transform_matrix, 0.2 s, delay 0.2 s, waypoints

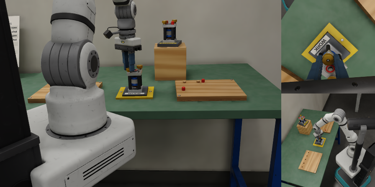R 474 188 120, 0 0 -100, 14 99 0, 24. Base. Camera -334 -542 383, 72 61 -33, 63 -78 -4
matrix: -0.990 0.143 0.002 0.474 0.143 0.990 -0.001 0.188 -0.002 -0.001 -1.000 0.120; gripper: 0.024
base: 0.000 0.000 0.000

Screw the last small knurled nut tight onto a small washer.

matrix: -0.512 0.859 0.002 0.474 0.859 0.512 0.004 0.189 0.003 0.003 -1.000 0.120; gripper: 0.000
